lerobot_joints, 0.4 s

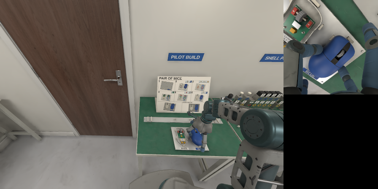R joints 111 -92 22 112 0 46 82, 346 -270 36, 0 0 -100, -18 -98 0, 55, tips 0 -37 156, 97 0 156, 0 37 157, -99 0 155. Torso joints 525. Base. Camera 24 151 707, 76 -11 -64, -15 -99 0
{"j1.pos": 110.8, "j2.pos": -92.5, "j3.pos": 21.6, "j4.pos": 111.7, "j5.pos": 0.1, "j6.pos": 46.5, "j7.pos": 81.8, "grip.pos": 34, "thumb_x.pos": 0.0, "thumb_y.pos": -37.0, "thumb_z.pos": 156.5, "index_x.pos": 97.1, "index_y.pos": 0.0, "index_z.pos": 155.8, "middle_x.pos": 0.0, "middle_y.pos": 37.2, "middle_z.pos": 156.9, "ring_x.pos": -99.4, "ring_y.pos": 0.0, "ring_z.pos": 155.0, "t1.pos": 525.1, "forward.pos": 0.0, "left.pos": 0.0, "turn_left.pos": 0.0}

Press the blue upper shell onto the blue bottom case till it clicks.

{"j1.pos": 110.8, "j2.pos": -92.3, "j3.pos": 21.9, "j4.pos": 111.7, "j5.pos": -0.1, "j6.pos": 46.3, "j7.pos": 81.9, "grip.pos": 41, "thumb_x.pos": 0.0, "thumb_y.pos": -43.1, "thumb_z.pos": 156.8, "index_x.pos": 101.2, "index_y.pos": 0.0, "index_z.pos": 153.8, "middle_x.pos": 0.0, "middle_y.pos": 43.5, "middle_z.pos": 157.2, "ring_x.pos": -102.4, "ring_y.pos": 0.0, "ring_z.pos": 153.6, "t1.pos": 524.9, "forward.pos": 0.1, "left.pos": 0.0, "turn_left.pos": 0.0}
